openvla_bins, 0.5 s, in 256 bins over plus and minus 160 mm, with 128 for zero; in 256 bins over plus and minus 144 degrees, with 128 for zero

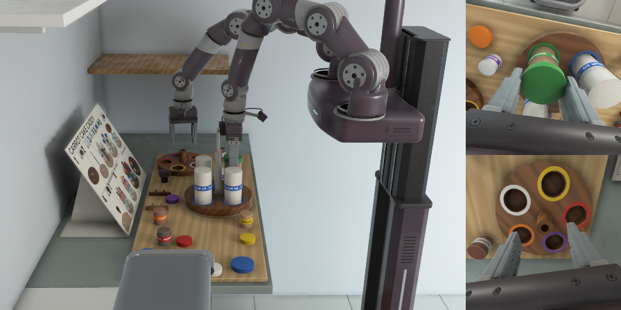R -175 -50 1963, -2 93 37, -98 6 -21, 65. L 1 8 1728, -2 92 38, 1 38 -92, 59. Base. Camera 798, 1 -93 -37

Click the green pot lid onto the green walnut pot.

128 128 128 128 128 128 177 128 128 128 128 128 128 194 128 128 128
